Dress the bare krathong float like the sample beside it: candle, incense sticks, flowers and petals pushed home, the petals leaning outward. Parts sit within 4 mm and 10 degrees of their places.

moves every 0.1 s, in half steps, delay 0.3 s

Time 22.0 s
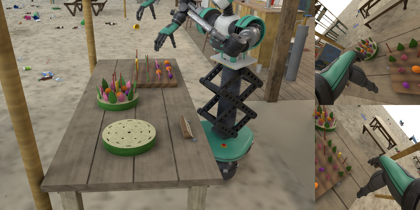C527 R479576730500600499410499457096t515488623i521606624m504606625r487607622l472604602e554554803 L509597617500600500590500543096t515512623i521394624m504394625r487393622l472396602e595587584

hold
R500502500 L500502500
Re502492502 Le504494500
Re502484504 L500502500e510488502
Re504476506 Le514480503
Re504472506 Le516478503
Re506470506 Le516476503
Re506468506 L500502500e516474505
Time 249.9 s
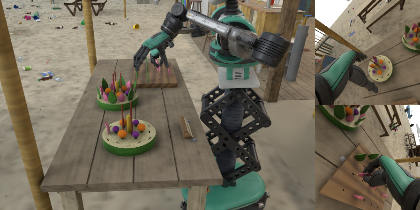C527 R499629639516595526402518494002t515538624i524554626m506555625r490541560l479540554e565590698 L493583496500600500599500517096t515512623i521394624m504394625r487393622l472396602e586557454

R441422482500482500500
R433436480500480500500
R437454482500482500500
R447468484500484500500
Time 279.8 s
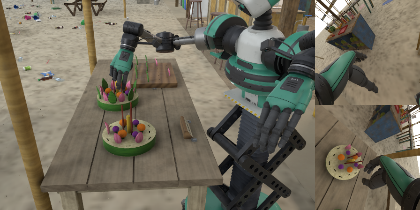C527 R462605497479595522482518403021t515529625i524565626m507565625r490540566l479539559e507583581 L562583377500600500573500569096t515512623i521394624m504394625r487393622l472396602e663557393

hold
B500494494
B499485484
B499475472
B498466463
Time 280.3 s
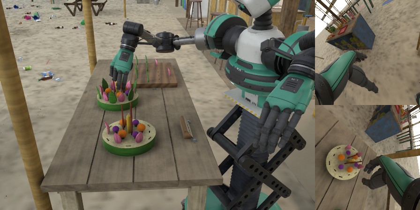C527 R462605498479595522483518403021t515529625i524565626m507565625r490540566l479539559e507583581 L562584377500600500573500569096t515512623i521394624m504394625r487393622l472396602e663557393

B497458454
B496451447
B496446442
B495443438
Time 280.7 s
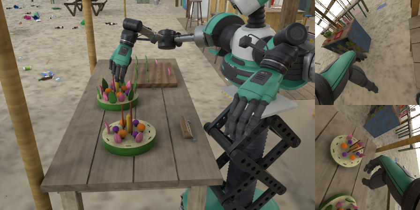C527 R458605521481595524474519405021t515529625i524565626m507565625r490540566l479539559e510583597 L547584391500600500579500562096t515512623i521394624m504394625r487393622l472396602e652557398

B495441435
B495441434
B495442436
B495444439
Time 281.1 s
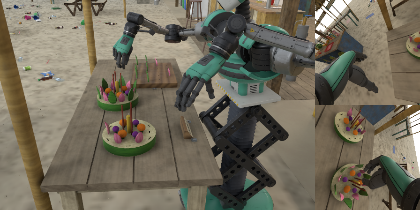C527 R457605569485595527458518411021t515529625i524565626m507565625r490540566l479539559e520583633 L522584426500600500588500547096t515512623i521394624m504394625r487393622l472396602e627557413

B496448444
B497455450
B497462458
B498470467
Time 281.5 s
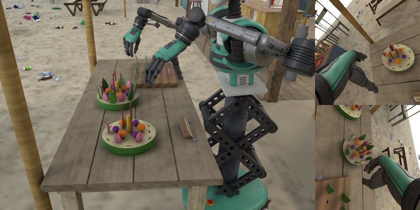C527 R465605619491595529442518421021t515529625i524565626m507565625r490540566l479539559e540583670 L502583466500600500595500530096t515512623i521394624m504394625r487393622l472396602e602557434

B499479477
B500489487
hold
hold
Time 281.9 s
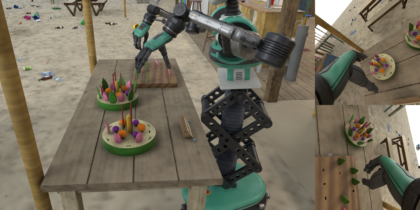C527 R475605649494595529433518428021t515529625i524565626m507565625r490540566l479539559e556583693 L494583493500600499598500518096t515512623i521394624m504394625r487393622l472396602e588557451

hold
hold
hold
R501500528500512500500
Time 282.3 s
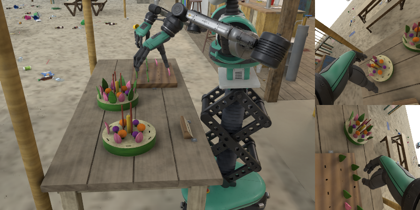C527 R476605651494595530432518429021t515529625i524565626m507565625r490540566l479539559e560583696 L493584495500600500599500517096t515512623i521394624m504394625r487393622l472396602e586557453

R500500550500524500500
R502502566500532500500
R501504572500534502500
R501508576500536502500
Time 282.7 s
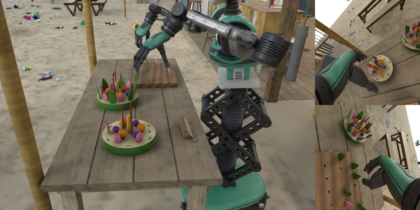C527 R476605655496595530428518433021t515529625i524565626m507565625r490540566l479539559e560583697 L493583495500600500599500517096t515512623i521394624m504394625r487393622l472396602e586557453

R501514576500536500500
R501520574502536500500
R499524574502536500500
R501536574500536500500
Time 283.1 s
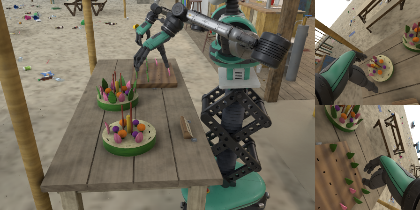C527 R476606670503595530413518453021t515529625i524565626m507565625r490540566l479539559e567582700 L493583495500600500599500517096t515512623i521394624m504394625r487393622l472396602e586557453

R503550572500534502500
R502566566502530502500
R502578554502526500500
R501580536500518500500
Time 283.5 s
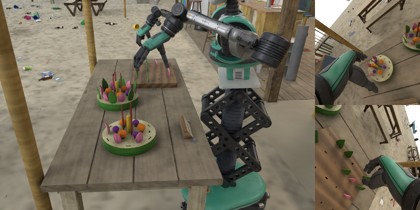C527 R477613686511595528404518478021t515529625i524565626m507565625r490540566l479539559e572582702 L493584495500600500599500517096t515512623i521394624m504394625r487393622l472396602e586557453

R499572520500510500500e510510500
R500556508
R502540502
R502524498
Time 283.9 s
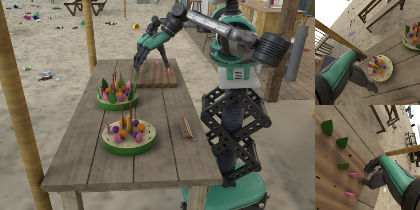C527 R478629696516595526402518494021t515529625i524565626m507565625r490540566l479539559e576585703 L493583495500600500599500517096t515512623i521394624m504394625r487393622l472396602e586557453

hold
hold
hold
hold
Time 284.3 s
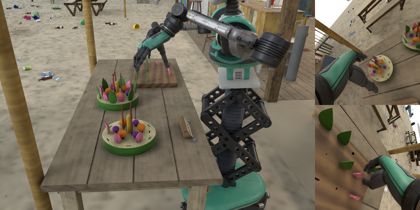C527 R478637697516595526402518495021t515529625i524565626m507565625r490540566l479539559e576586703 L493583495500600500599500517096t515512623i521394624m504394625r487393622l472396602e586557453

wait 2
R500508498
R500518498
R504526498
R508530498t500504500i500497500m500497500
R508530500t500504499i500497499m500498499r500500499
R506526500t500507499i499496499m500497499r500500497l500500498
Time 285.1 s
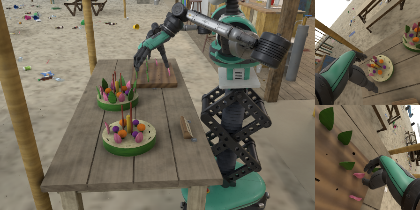C527 R478639697516595526402518495021t515529625i524565626m507565625r490540566l479539559e576587703 L493583495500600500599500517096t515512623i521394624m504394625r487393622l472396602e586557453

R504514500t500501500i500498500m500499500r499500500l500500501
Rt500504499i500497500m500498500r500500499l500500499
Rt500498500i500501500r500500502l500500501
Rt500501500i500498500m500498500r500500501
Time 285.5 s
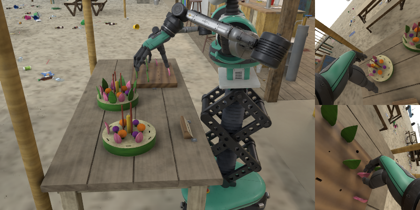C527 R479645697516595526402518495014t515533624i524561625m507563625r490540565l479539559e578588702 L493583495500600500599500517096t515512623i521394624m504394625r487393622l472396602e586557453

Rt500502501i500496500m500496500
hold
Rt500504500i500495500m500496500
Rt500505500i500495500m500496500
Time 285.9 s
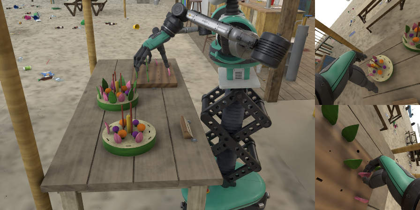C527 R480645697516595527402518495011t515534624i524560625m507560625r490540566l478539559e578588702 L493583495500600500599500517096t515512623i521394624m504394625r487393622l472396602e586557453

Rt499500500i500500499m500496501
Ri500501499m500495500
Rt500505498i499496499m500499499
Rt501509497i499494499m499499498r500500497l501500498
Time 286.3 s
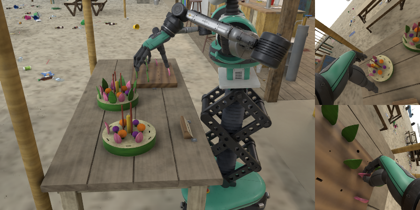C527 R479645697516595527402518495004t515537625i524555626m507556625r490540566l478539559e578588702 L493583495500600500599500517096t515512623i521394624m504394625r487393622l472396602e586557453

Rt501507498i499496499
Rr500500497l501500497
Rr500501497
Rl500501498
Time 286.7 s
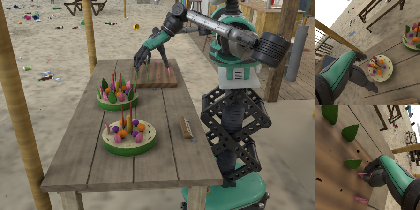C527 R479645697516595527402518495003t515537624i524555626m506555625r490540565l479539558e578588702 L493584495500600500599500517096t515512623i521394624m504394625r487393622l472396602e586557453

R500498500
R500486500
R500472500
R500458500
R500448500
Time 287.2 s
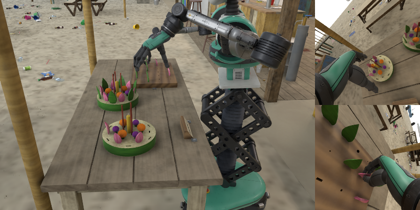C527 R480645697516595526402518495002t515538624i524555625m506555625r490541561l479540555e578588702 L493583495500600500599500517096t515512623i521394624m504394625r487393622l472396602e586557453

R500428500500504500500
R500412496500506500500i500496499r500501499l500500499
R498398490500512500500
R497392486500520500500
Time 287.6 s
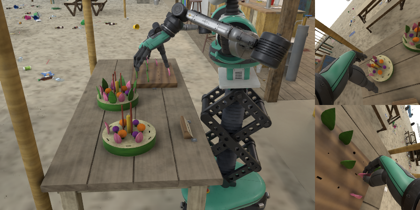C527 R480635697516595526402518495002t515538624i524555625m506555625r490541561l479540555e578586703 L493583495500600500599500517096t515512623i521394624m504394625r487393622l472396602e586557453

R495396480502528500500i499496499m500498499r500500499e458478490
R493408476502534498500
R493426472500538500500
R493446472500538500500
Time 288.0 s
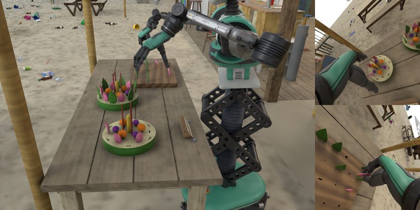C527 R479614694518595524402517506002t515538624i524554625m506555625r490542560l478540554e574582703 L493583495500600500599500517096t515512623i521394624m504394625r487393622l472396602e586557453

R495460472500538500500
R495468472500538500500
R493474472500540500500
R493480472500540500500
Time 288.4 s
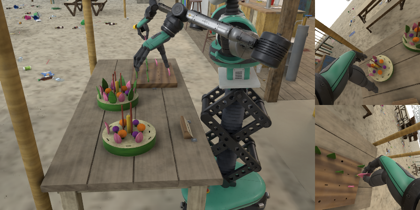C527 R478599688525595519407518532002t515538624i524554626m506555625r490541560l478540554e564579700 L493584495500600500599500517096t515512623i521394624m504394625r487393622l472396602e586557453

R495488472502538500500e463480479
R495492474502534500500e473468485
R497494484500522500500e484476491
hold
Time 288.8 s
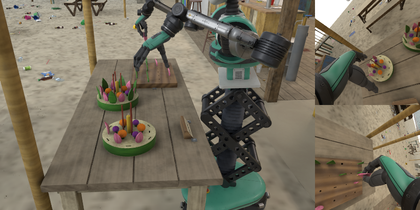C527 R477594682529595510420518558002t515538624i524554626m506555625r490541560l478540554e555578694 L493584495500600500599500517096t515512623i521394624m504394625r487393622l472396602e586557453

Ri498495498r500500499l500500499
hold
B500501501
B500505505
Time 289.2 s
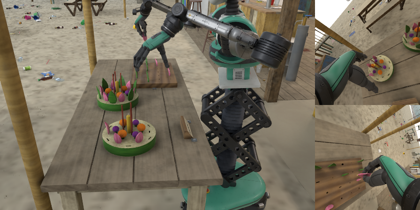C527 R476594679530595507429518568002t515538624i524554626m506555625r490541560l478540554e551573692 L493584495500600500599500517096t515512623i521394624m504394625r487393622l472396602e586557453

B500513513
B500522524
B500531534
B500538542
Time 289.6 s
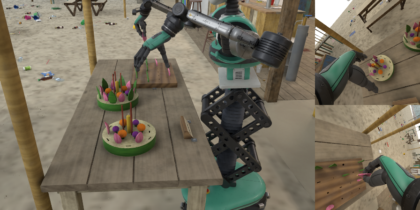C527 R475594677530595507428518567002t515538624i523554625m506555625r490541559l478540553e550573691 L493583494500600499598500518096t515512623i521394624m504394625r487393622l472396602e586557453

B499545549
B499551555
B498555560
B498557563
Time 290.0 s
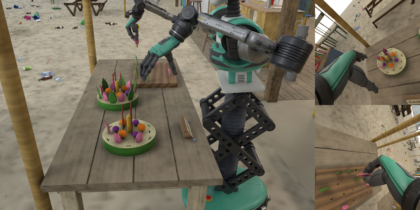C527 R463594649529595510421518559002t515538624i523554625m506555625r490541559l478540553e538573675 L501583469500600500596500528096t515512623i521394624m504394625r487393622l472396602e596557440

B498558564
B498559564
B498557562
B498554559
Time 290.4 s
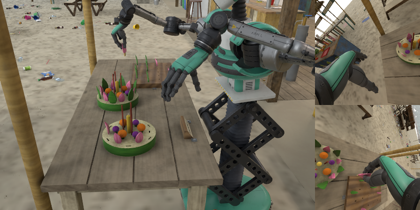C527 R450594600527595515412518544002t515538624i523554625m506555625r490541559l478540553e520573640 L519584430500600500589500545096t515512623i521394624m504394625r487393622l472396602e617557420

B499549554
B499543548
B500536540
B500528531
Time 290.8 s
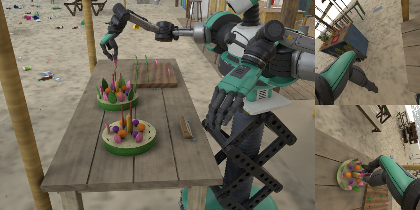C527 R446594549524595520405518528002t515538624i523554625m506555625r490541559l478540553e507573601 L545584394500600500580500560096t515512623i521394624m504394625r487393622l472396602e643557402

B500520522
B500511512
hold
hold
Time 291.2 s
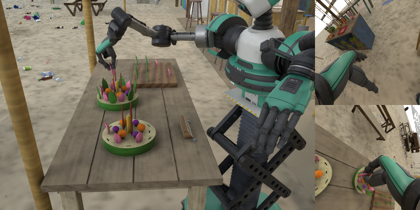C527 R448593519521595523403517517002t515538624i523554625m506555625r490541559l478540553e502573574 L563584375500600500573500569096t515512623i521394624m504394625r487393622l472396602e662557393

hold
hold
hold
hold
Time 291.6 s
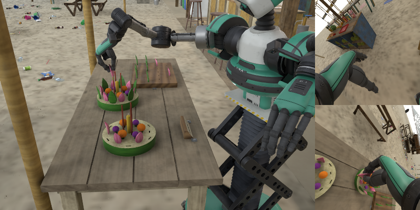C527 R448594516521595523403518516002t515538624i523554625m506555625r490541559l478540553e502573569 L565583374500600500572500570096t515512623i521394624m504394625r487393622l472396602e666557392

hold
hold
R504500492500516500500e496482492
R509500482500532500500e493456484
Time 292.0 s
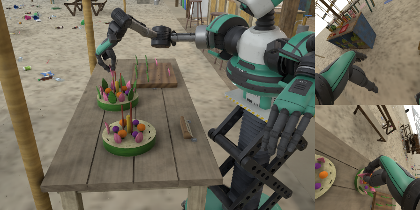C527 R448594515521595523403518516002t515538624i523554625m506555625r490541559l478540553e502573569 L566584374500600500572500570096t515512623i521394624m504394625r487393622l472396602e666557392

R511500478500540500500e493444480
R511504480500540500500e495446480
R511510482500540500500e497452478
R511518482500540500500e497462474
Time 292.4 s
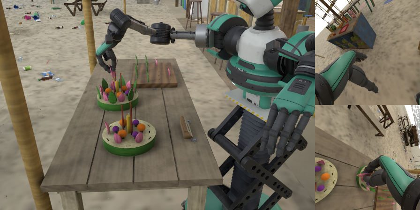C527 R449594513524595519406518530002t515538624i523554625m506555625r490541559l478540553e501569568 L565583374500600500572500570096t515512623i521394624m504394625r487393622l472396602e666557392

R509526482500540500500e497474472
R511538480500540500500e495484468
R513556478500540500500e495496470
R511574476500538500500e495502468
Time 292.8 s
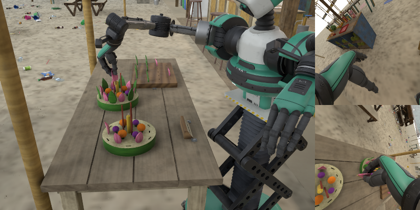C527 R452597509529595512419517556002t515538624i523554625m506555625r490541559l478540553e501559563 L565583374500600500572500570096t515512623i521394624m504394625r487393622l472396602e666557392

R509594478500530500500e495508470
R507602484500522500500e497512476
R504596492500514500500e497526484
R502584496498508500500e496534490
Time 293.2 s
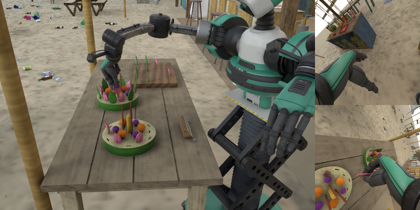C527 R454610504531595503439517577002t515538624i523554625m506555625r490541559l478540553e500558556 L565584374500600500572500570096t515512623i521394624m504394625r487393622l472396602e666557392

R502568498e498528494
R502548500
R500524500500500502500
hold
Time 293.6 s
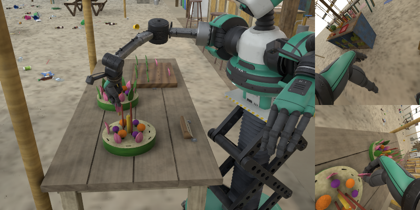C527 R455630502531595500446518582002t515538624i523554625m506555625r490541559l478540553e499563552 L565584374500600500572500570096t515512623i521394624m504394625r487393622l472396602e666557392

hold
hold
hold
hold
hold
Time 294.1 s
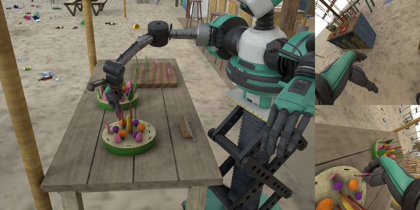C527 R455635502531595500446517582002t515538624i523554625m506555625r490541559l478540553e498565551 L565584374500600500572500570096t515512623i521394624m504394625r487393622l472396602e666557392

R498504496500506504500
R498508492500512506500
R500510494500510504500
R502508498
R502506502
R502506504
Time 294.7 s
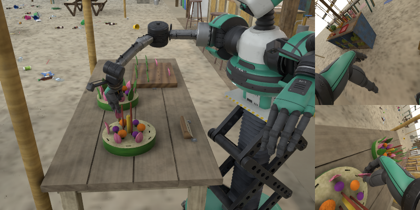C527 R454636501528596499449516585002t515538624i523554625m506555625r490541559l478540553e498566550 L565583374500600500572500570096t515512623i521394624m504394625r487393622l472396602e666557392

R504506504
R504506504
R502510502
R498512500
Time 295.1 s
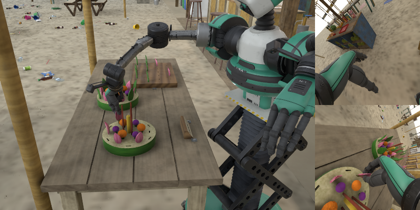C527 R455637501528596498451516586002t515538624i523554625m506555625r490541559l478540553e498567550 L565583374500600500572500570096t515512623i521394624m504394625r487393622l472396602e666557392

R498514498
R500514498
R500514498
R500512498
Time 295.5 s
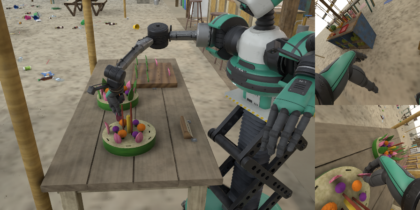C527 R455639502528596498451516585002t515538624i523554625m506555625r490541559l478540553e498568551 L565583374500600500572500570096t515512623i521394624m504394625r487393622l472396602e666557392

R500508500
hold
hold
hold
